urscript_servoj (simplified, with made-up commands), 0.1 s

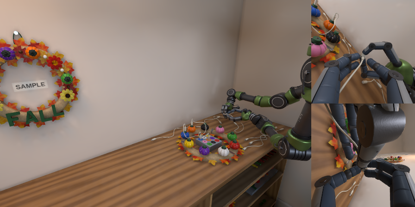R joints -4 41 51 37 -104 -96, 633 10 138, -30 93 -21, 2 23 97, 5, tips 0 -12 129, 12 11 130, -12 9 129. L joints -44 5 86 -113 -41 -128, 604 -17 139, 88 44 -15, 44 -68 59, 16, tips 0 17 145, 12 -16 146, -12 -16 146. Torso joints 612. Base. Camera -93 1071 630, 81 -49 -31, -53 -85 -3
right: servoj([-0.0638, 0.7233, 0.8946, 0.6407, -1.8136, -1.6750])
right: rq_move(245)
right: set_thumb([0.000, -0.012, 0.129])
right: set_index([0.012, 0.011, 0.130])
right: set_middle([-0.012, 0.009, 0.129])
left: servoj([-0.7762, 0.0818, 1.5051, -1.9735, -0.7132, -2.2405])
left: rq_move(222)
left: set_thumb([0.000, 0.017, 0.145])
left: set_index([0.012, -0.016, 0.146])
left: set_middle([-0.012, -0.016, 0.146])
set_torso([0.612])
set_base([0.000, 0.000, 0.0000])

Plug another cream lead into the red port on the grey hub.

right: servoj([-0.0636, 0.7237, 0.8936, 0.6415, -1.8133, -1.6753])
right: rq_move(255)
right: set_thumb([0.000, -0.004, 0.125])
right: set_index([0.012, 0.004, 0.126])
right: set_middle([-0.012, 0.000, 0.123])
left: servoj([-0.7739, 0.0780, 1.5080, -1.9779, -0.7031, -2.2339])
left: rq_move(241)
left: set_thumb([0.000, 0.013, 0.145])
left: set_index([0.012, -0.011, 0.147])
left: set_middle([-0.012, -0.012, 0.146])
set_base([0.000, 0.000, -0.0003])
